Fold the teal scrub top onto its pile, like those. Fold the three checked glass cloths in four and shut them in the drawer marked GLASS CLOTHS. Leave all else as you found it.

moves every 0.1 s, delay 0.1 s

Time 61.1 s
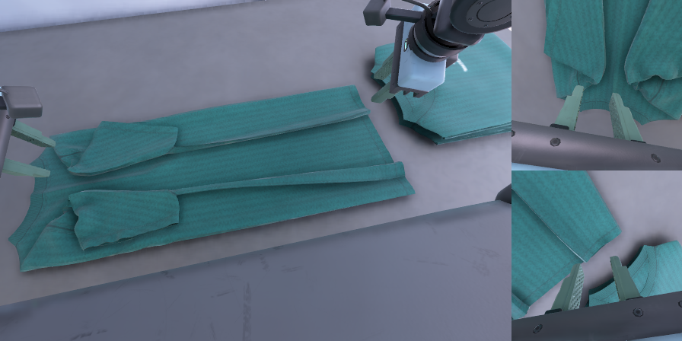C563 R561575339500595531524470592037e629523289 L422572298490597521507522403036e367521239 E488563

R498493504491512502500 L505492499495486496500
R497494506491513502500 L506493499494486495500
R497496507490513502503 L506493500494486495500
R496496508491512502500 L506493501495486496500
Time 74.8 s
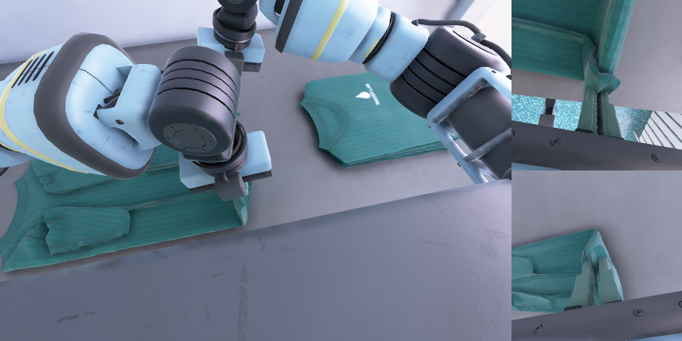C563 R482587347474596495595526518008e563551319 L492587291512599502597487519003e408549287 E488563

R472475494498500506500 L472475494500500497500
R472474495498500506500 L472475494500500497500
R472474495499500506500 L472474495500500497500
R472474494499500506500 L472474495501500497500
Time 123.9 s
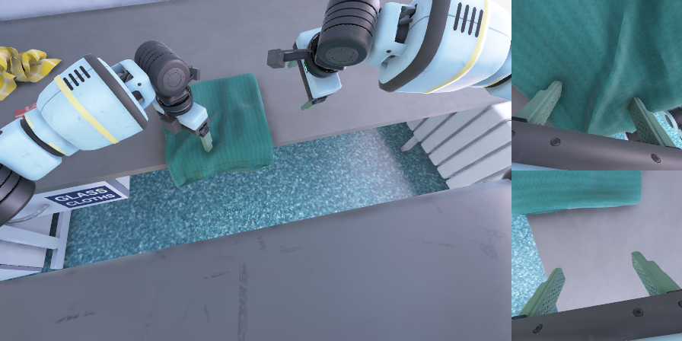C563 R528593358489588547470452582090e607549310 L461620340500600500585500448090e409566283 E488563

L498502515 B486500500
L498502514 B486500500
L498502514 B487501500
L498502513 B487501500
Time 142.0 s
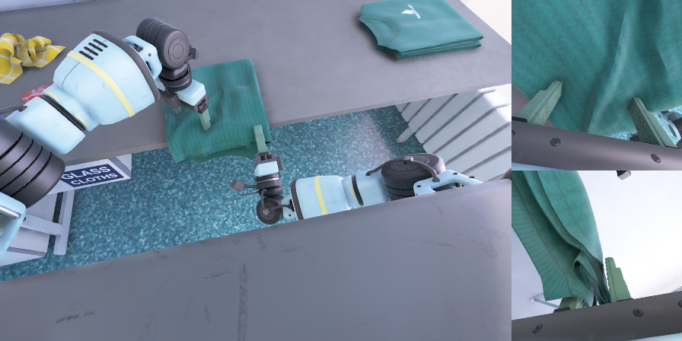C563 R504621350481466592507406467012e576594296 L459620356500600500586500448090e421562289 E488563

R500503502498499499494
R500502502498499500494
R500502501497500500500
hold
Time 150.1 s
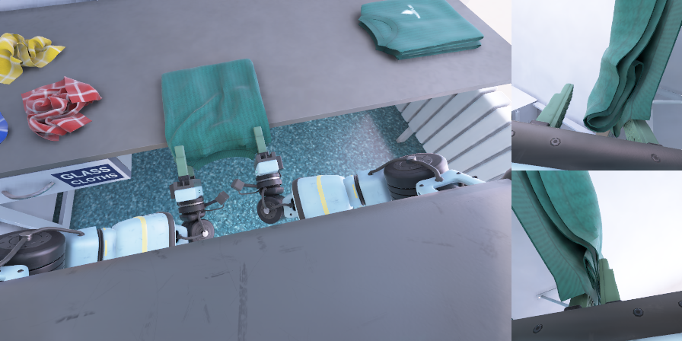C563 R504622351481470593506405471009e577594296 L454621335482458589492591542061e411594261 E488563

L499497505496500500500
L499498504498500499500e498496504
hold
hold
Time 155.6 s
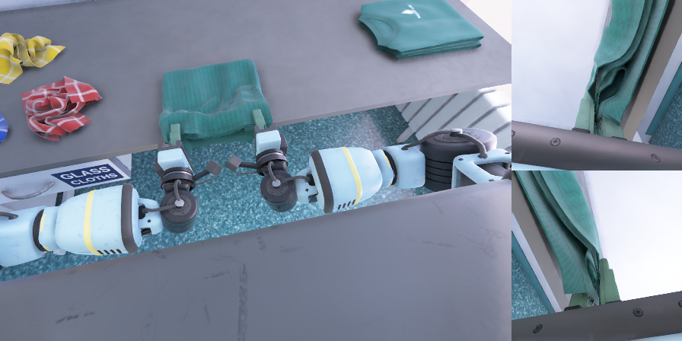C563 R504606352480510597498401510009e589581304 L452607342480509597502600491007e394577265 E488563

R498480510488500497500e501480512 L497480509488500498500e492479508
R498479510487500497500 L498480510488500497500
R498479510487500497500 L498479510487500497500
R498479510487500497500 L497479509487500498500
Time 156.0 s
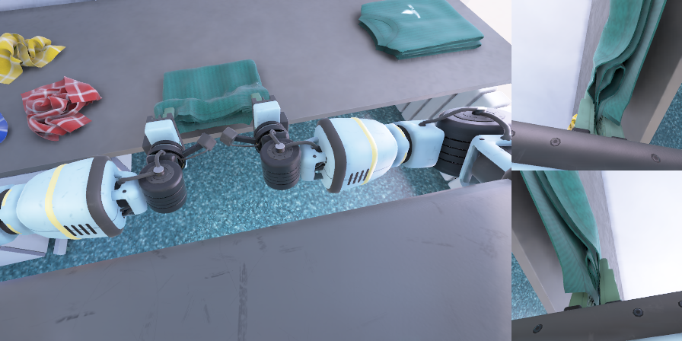C563 R503597356481529594494404528009e589572309 L452598346481529594506596472007e391568269 E488563

R498479510488500497500 L497478509488499498500
R498478509488500497500 L498478509487499497500
R498477509487500498500 L499477510487500497500
R498476510487500498500e494476510 L498476510487500498500e500474510
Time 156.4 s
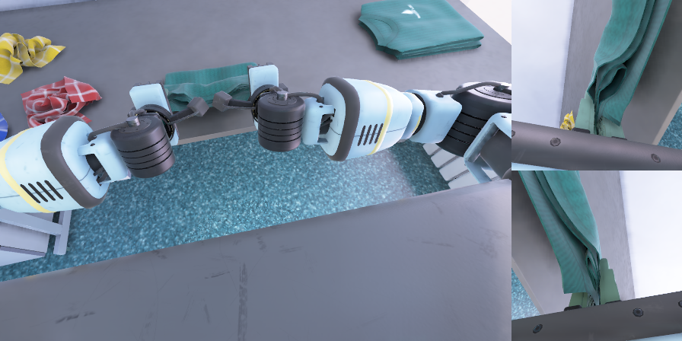C563 R502588360482544588490410543009e588566312 L451589350482545588509589456007e390562271 E488563

R498475511487500497500e492475510 L497475510487500498500
R498474511487500497500e492477509 L497474511488500497500
R498475511487500497500e489477509 L497474512487500497500
R498474511488500497500 L497473512487500498500
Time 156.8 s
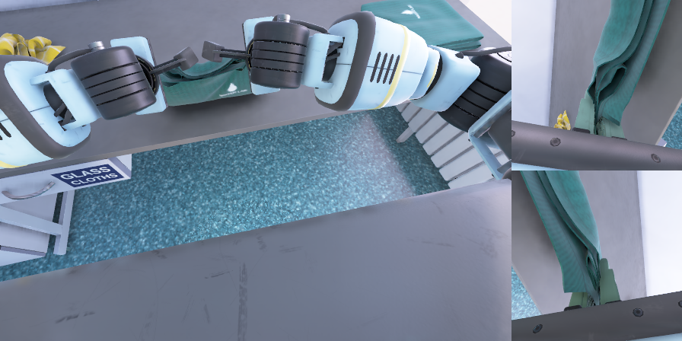C563 R501576366484563576487423562009e584553317 L450577355484563576512578438007e392549277 E488563

R497472512488500497500 L498472512487500498500
R498474511488500497500 L498474511488499497500
R498484506492500499500 L498484506493499498500
L499495501
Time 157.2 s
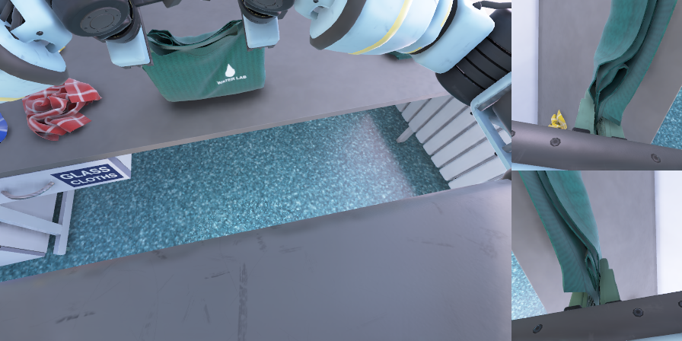C563 R500564370487576563484435575009e578545319 L449565360487576563516565425007e395541281 E488563

R500499500 L500500500
hold
L500500500
hold
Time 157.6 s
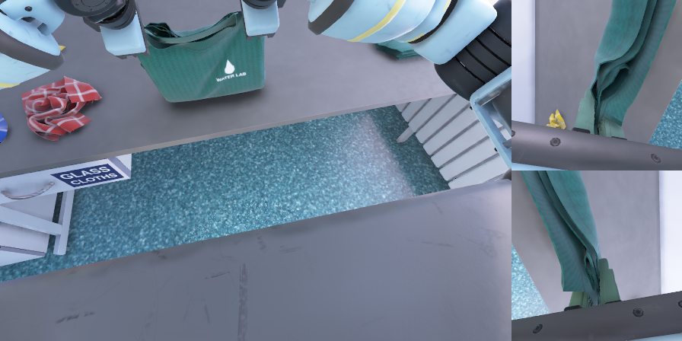C563 R500564370487577563485436575009e578545319 L449565360487576563516564425007e396541281 E488563

R500499500 L500498500
R500492500e498499498 L500492500e502500499
R500483500501500500500e496495497 L500483500e504497499
R500477500e496489496 L500476500501500500500e505492498
R500473499e495485496 L500473499e506488498
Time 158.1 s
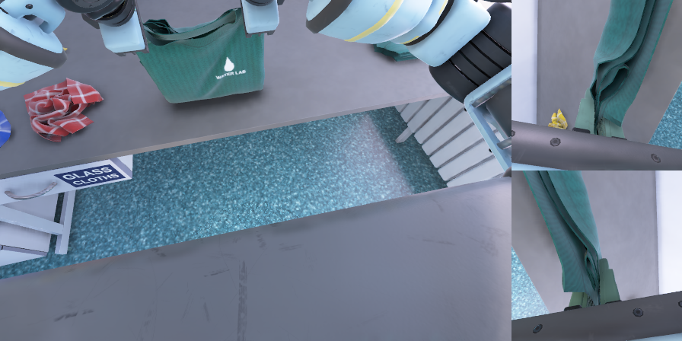C563 R500563372487576564485435574009e577546320 L448563361487576563516565425007e397543282 E488563

R500471499e495482495 L500472499e506484498
R500477499500500500500e497482495 L500477500e505483497
R500479500501500500500e498482494 L500479500e505483496
R500478500e498481493 L500478500501500501500e505482495
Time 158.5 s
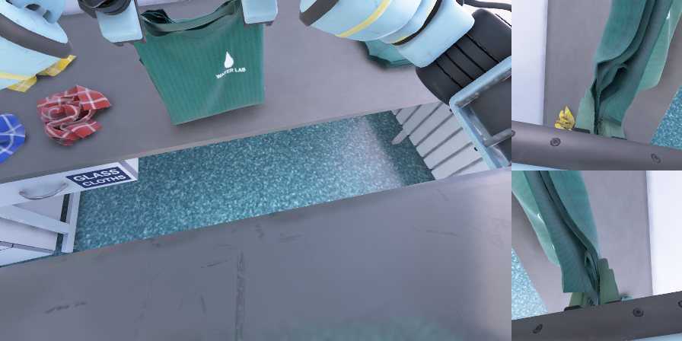C563 R499561375487576564485435574009e574549321 L448562365487576564515565426007e398546285 E488563

R500478500e498479492 L501478499e505481494
R500479499e498479492 L500479499500500500500e506481493
R500481499e498480491 L500481500e506481493
R500483500e497482490 L500484500e507483492
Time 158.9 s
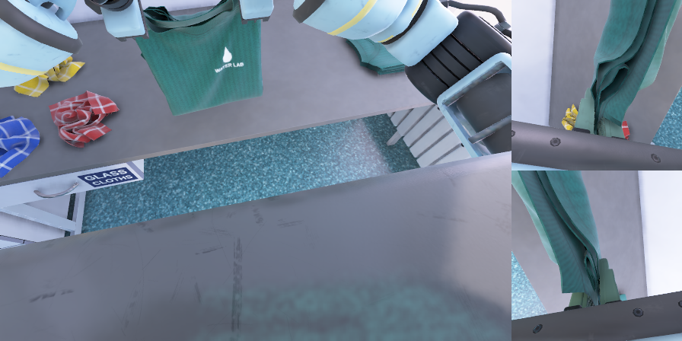C563 R498563381487575564485434574009e572551324 L447563370486575565515566426007e399549288 E488563

R500488501499500500500e496484488 L500488500499500500500e509486491
Re496488487 L500495500e509490490
R500504500498500500500 L500504501498500500500e507499494
R500508500 L500507501e503505499
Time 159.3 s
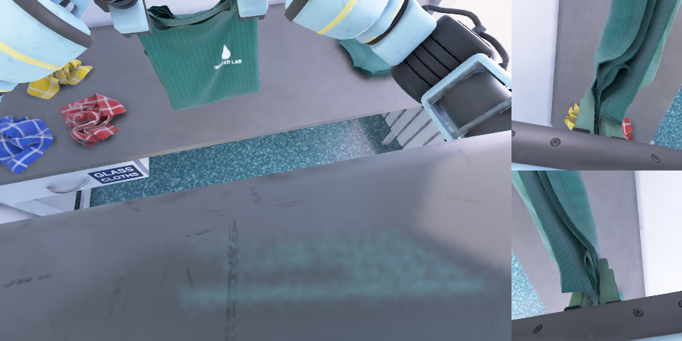C563 R496568390487576564485435574009e569555327 L445569379487576564515565426007e402554293 E488563

L500504500
hold
hold
hold
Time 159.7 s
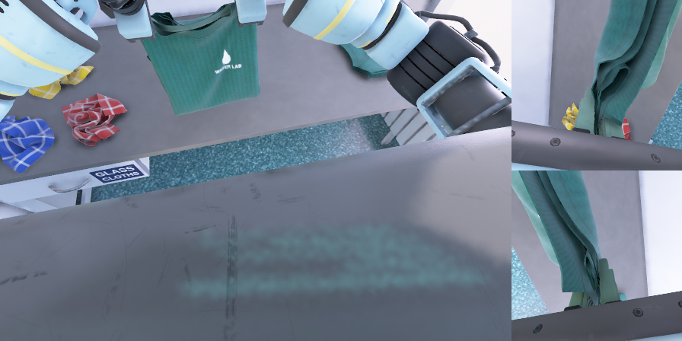C563 R496570389487577563485436575009e569556327 L445571379487577563515564425007e402555292 E488563

hold
hold
hold
hold
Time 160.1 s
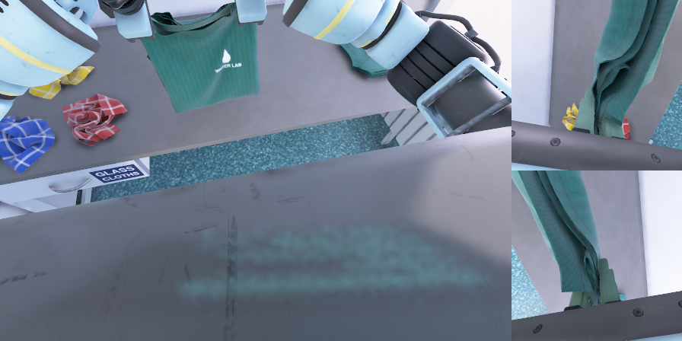C563 R496570389487577563484436575009e569556327 L445571379487577563515564425007e402555292 E488563

hold
hold
hold
hold
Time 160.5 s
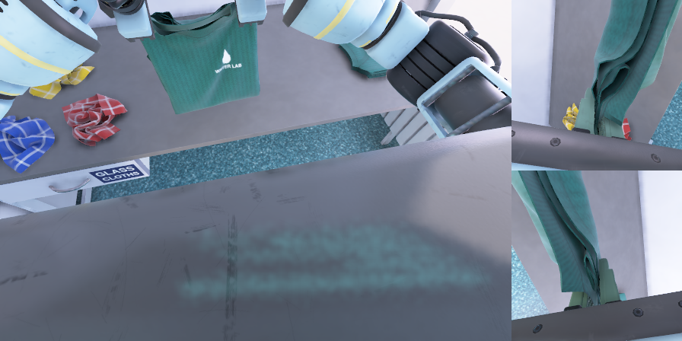C563 R496570389487577563485436575009e569556327 L445570379487576563515564425007e402555292 E488563

hold
hold
hold
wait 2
B502497500
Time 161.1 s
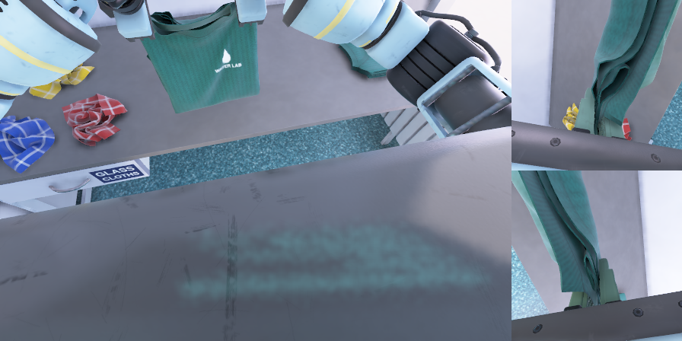C563 R496570389487577563485436575009e569556327 L445570379487576563515564425007e402555292 E488563

B504494500
B505492500
B507490500
B509487500
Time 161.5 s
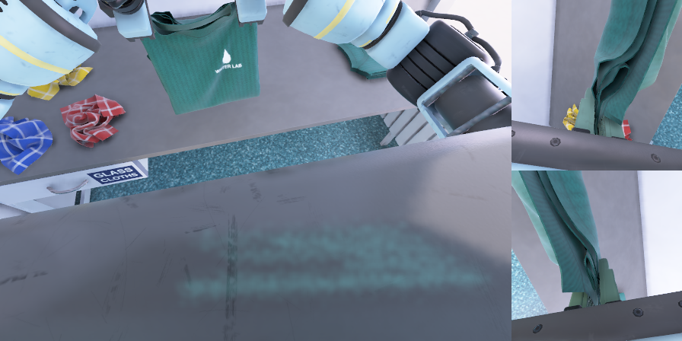C563 R496570389487577563485436575009e569556328 L445570379487576563515564425007e402555293 E488563

B510485500
B511483500
B513480500
B515478501
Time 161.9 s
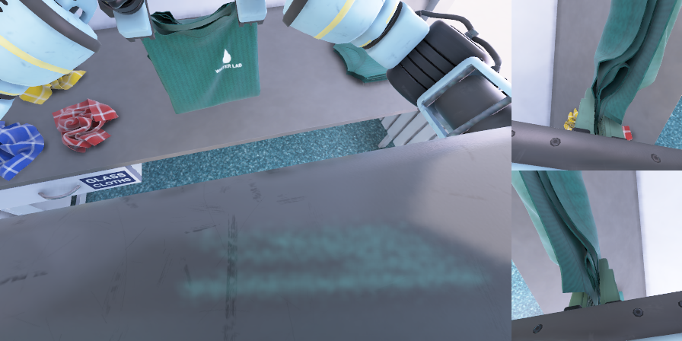C563 R496570389487577563485436575009e569556327 L445570379487576563515564425007e402555292 E488563

B516476501
B517474500
B519472500
R501499500 B520470500
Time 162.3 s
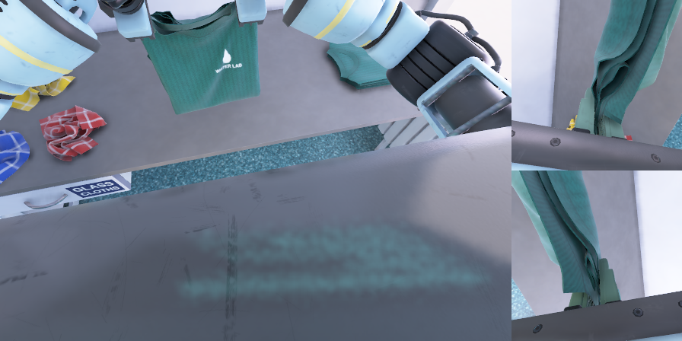C563 R496570389487577563484436575009e569556327 L445570379487576563515564425007e402555292 E488563

B521468500
B522467500
B523466501
B523465501
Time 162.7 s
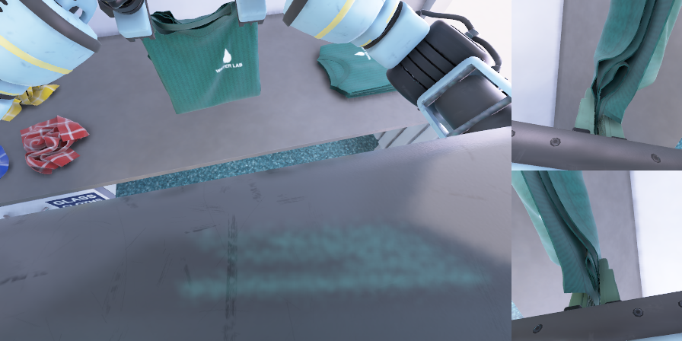C563 R496570389487577563485436575009e569556327 L445570379487576563515564425007e402555292 E488563

B524464500
B525462500
B525462501
B526461501
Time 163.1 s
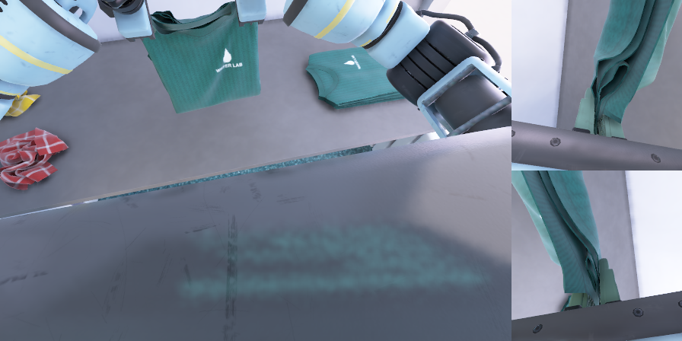C563 R496570389487577563485436575009e571556329 L445570379487576563515565425007e404555294 E488563

B526461500
B526461500
B526461500
B526461501
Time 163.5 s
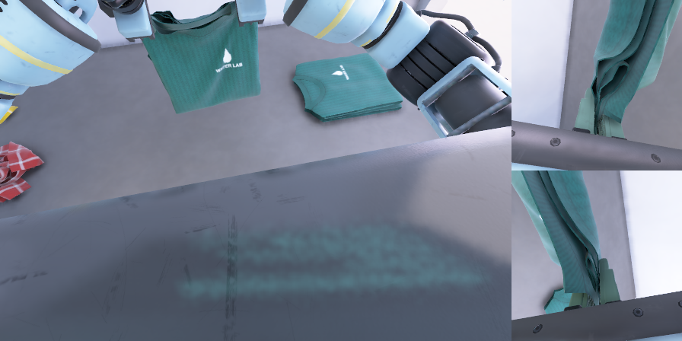C563 R496570389487577563485436575009e571556329 L445570379487576563515564425007e404555294 E488563

B526460501
B526461500
B526462500
B525463500
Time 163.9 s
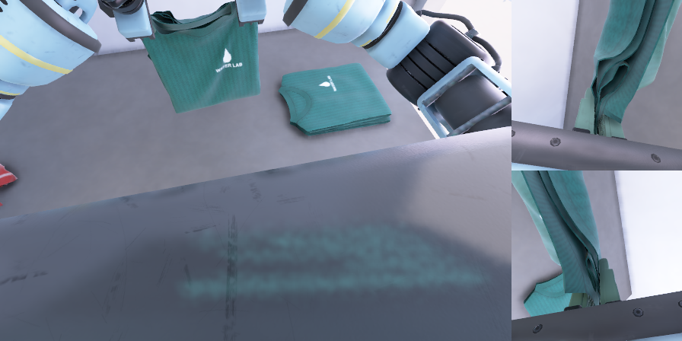C563 R496570389487577563485436575009e570556329 L445570379487576563515564425007e403555294 E488563

B524464501
B523465501
B523466500
B522467500
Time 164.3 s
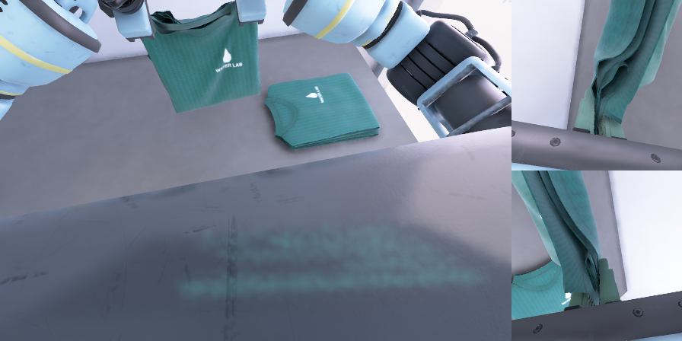C563 R496570389487577563485436575009e571556329 L445570379487576563515564425007e403555294 E488563

B521468500
B520470500
B518472500
B517474501
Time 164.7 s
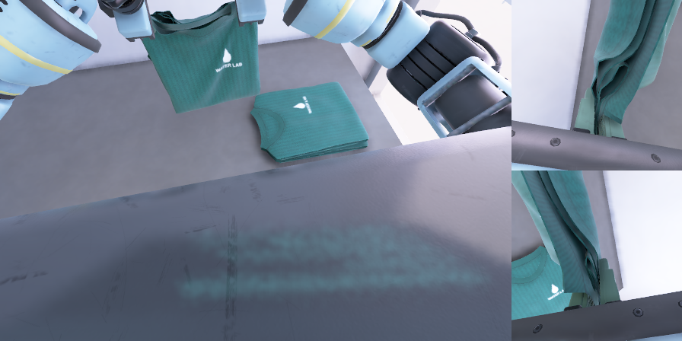C563 R496570389487577563485436575009e570556328 L445570379487576563515564425007e403555293 E488563

B516476501
B515478500
B513480500
B511483500
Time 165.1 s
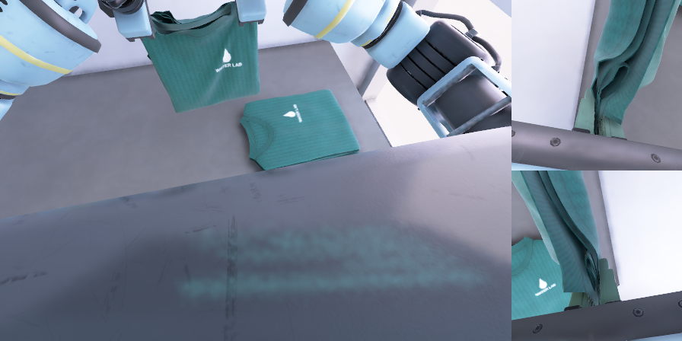C563 R496570389487577563485436575009e570556328 L445570379487576563515564425007e403555293 E488563

B510485500
B509487500
B507490500
B505493500
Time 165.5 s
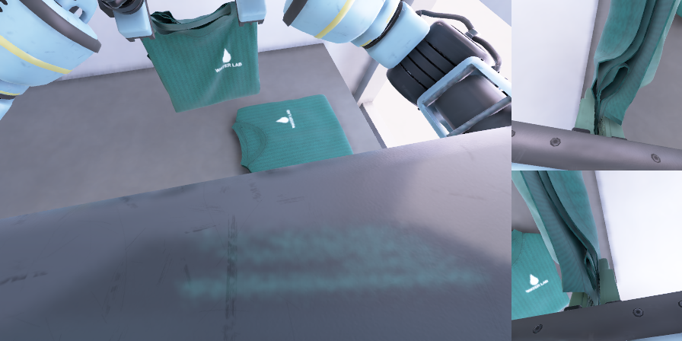C563 R496570389487577563485436575009e569556328 L445570379487576563515564425007e402555293 E488563

B503495500
hold
hold
hold
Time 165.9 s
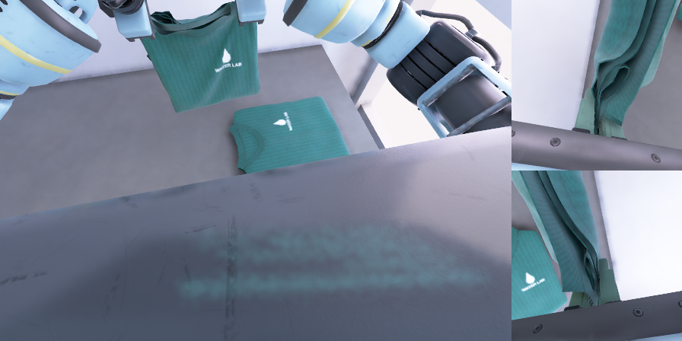C563 R496570389487577563485436575009e569556327 L445570379487576563515564425007e402555292 E488563

hold
hold
hold
hold
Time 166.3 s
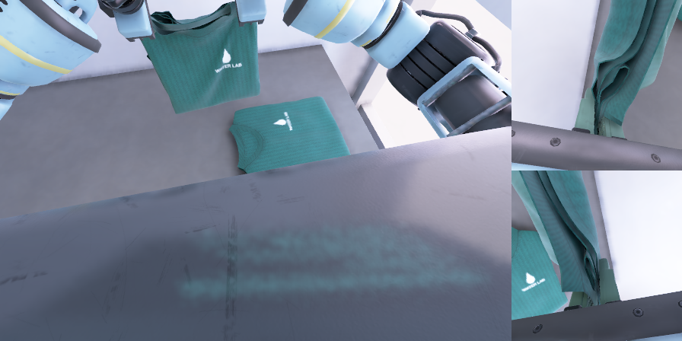C563 R496570389487577563485436575009e569556327 L445570379487576563515564425007e402555292 E488563

hold
hold
hold
hold
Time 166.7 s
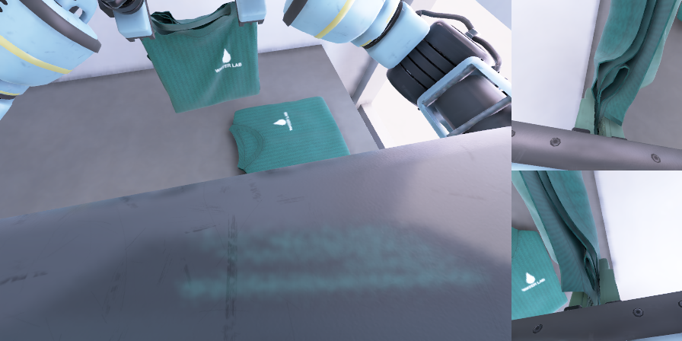C563 R496570389487577563485436575009e569556327 L445570379487576563515565425007e402555292 E488563

hold
hold
hold
hold
R504500499498497499500 L505500493496497498500
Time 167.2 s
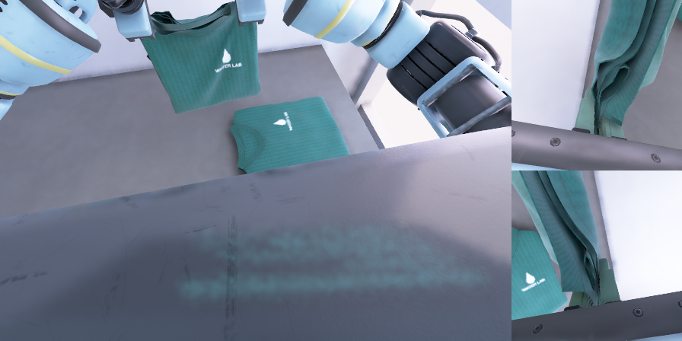C563 R496570389487577563485436575009e569556327 L445570379487576563515564425007e402555292 E488563

R507501498496494499500 L509500487492494497500
R509501498495492499500 L511500485490492497500
R508502498495492498500 L512500485490492497500
R507501499495493498500 L511500485490492496500
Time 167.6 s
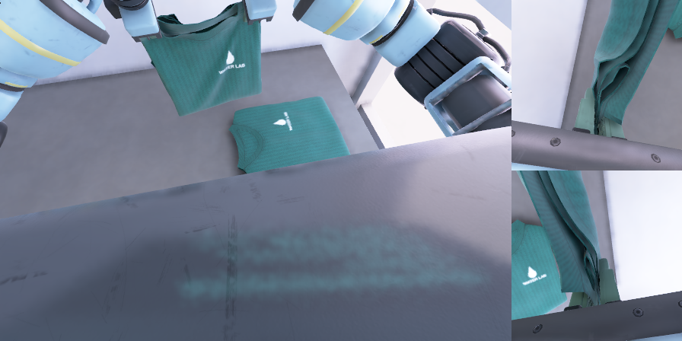C563 R499570389482581556475441577009e573555327 L449570373484585551526553419007e407554295 E488563

R507500499495493498500 L511501486490492496500
R507501499495492498500 L512501486490493496500e511491506
R507501499495492498500 L512501486490493496500e508486505
R507500499495493498500 L512500487490493497500e508485505
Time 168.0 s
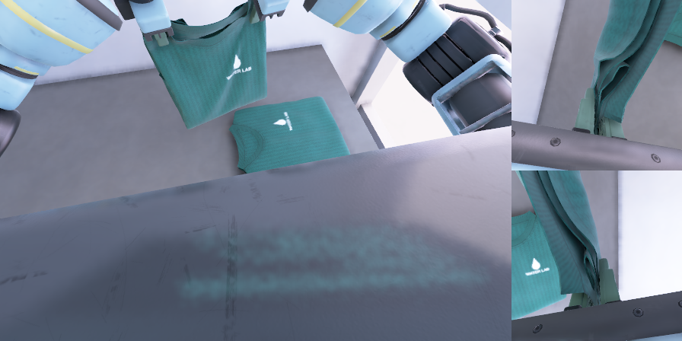C563 R502571388479585548464448577009e575554327 L454571367485592536538539416007e411550298 E488563

R506501499495493498500 L512501487490492496500e508486505
R505502499496492497500 L513501488491492495500e506488504
R505500500496492497500 L513500489493492494500e504489503
R505500501496492497500 L513501489493492493500e503491502
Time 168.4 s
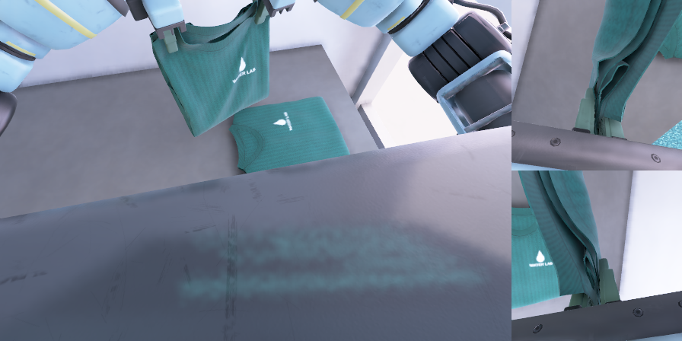C563 R504571388477589540455453576009e576553327 L460571362487596523549526417007e414546299 E488563

R504500502497491497500 L513500490493492493500e503491502
R503501502497491497500 L514500490493491493500e503492502
R504501502497491496500 L514501490493491493500e502492501
R504499503497491496500 L514500491493492493500e502492500
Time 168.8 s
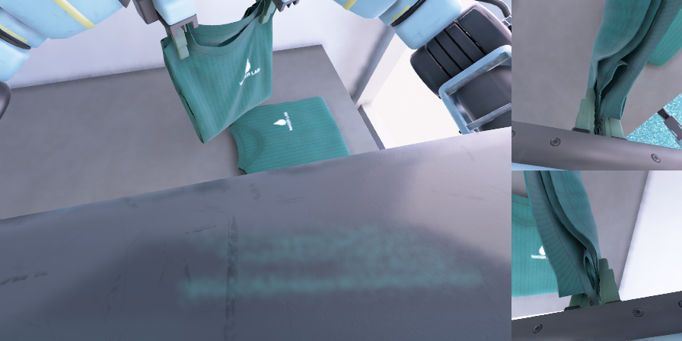C563 R507571389476592532442461571009e575551328 L466571357496599510563510423007e415541300 E488563

R503500503497492497500 L513500491493492493500e502492500
R504502503497492497500 L514501491493491493500e501493500
R504500503497491497500 L515501492493491493500e501494500
R503500503497491497500 L515501492493492493500e502499501
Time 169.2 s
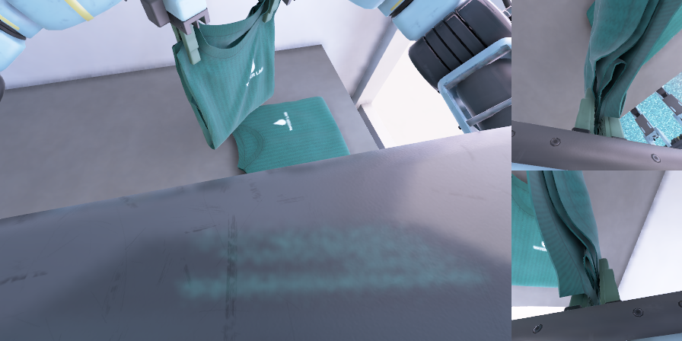C563 R508572390477594525433466565009e574549328 L472572353505600501572497430007e416538300 E488563

R503500503497491496500 L515500492494492493500e503504501
R504501503497491496500 L516500492494491492500
R504499503498492497500 L516500492493491492500
R504501502497492497500 L516501492493492493500
